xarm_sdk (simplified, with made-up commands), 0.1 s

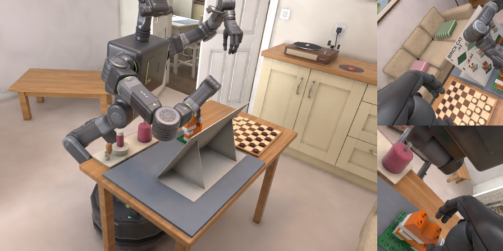R 308 14 148, 8 23 -97, -95 31 0, 50, tips 16 14 125, 24 79 126, 6 78 125, -10 42 60, -22 41 54. L 379 248 427, 0 -1 -100, -71 71 -1, 46, tips 15 -16 124, 24 -77 125, 6 -77 125, -10 -40 66, -21 -39 60. Base. Camera 719 -1160 785, -30 82 -49, 92 38 8
right.set_servo_cartesian([308.0, 13.9, 147.6, -180.0, 14.0, -108.2])
right.set_gripper_position(439)
right.move_thumb(15.7, 13.8, 124.6)
right.move_index(24.0, 78.7, 125.7)
right.move_middle(6.3, 78.0, 125.3)
right.move_ring(-10.4, 41.5, 59.7)
right.move_little(-21.6, 40.8, 54.4)
left.set_servo_cartesian([378.9, 248.4, 427.3, -179.7, -0.1, -135.0])
left.set_gripper_position(406)
left.move_thumb(15.1, -16.1, 124.4)
left.move_index(23.8, -76.7, 125.1)
left.move_middle(6.5, -77.2, 124.9)
left.move_ring(-10.0, -39.9, 66.2)
left.move_little(-21.5, -39.1, 59.8)
base.move(0.0, 0.0, 0.0)

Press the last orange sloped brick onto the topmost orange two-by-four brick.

right.set_servo_cartesian([308.2, 13.4, 167.5, -180.1, 13.0, -115.1])
right.set_gripper_position(707)
right.move_thumb(15.2, -3.8, 124.6)
right.move_index(24.0, 95.7, 125.7)
right.move_middle(6.3, 96.1, 125.3)
right.move_ring(-10.3, 40.4, 64.6)
right.move_little(-20.8, 39.4, 58.3)
left.set_servo_cartesian([379.1, 248.6, 426.9, -179.7, 0.0, -135.0])
left.set_gripper_position(410)
left.move_thumb(15.2, -16.2, 124.4)
left.move_index(23.7, -76.6, 125.1)
left.move_middle(6.5, -77.6, 124.8)
left.move_ring(-10.1, -40.1, 65.6)
left.move_little(-20.7, -39.5, 59.3)
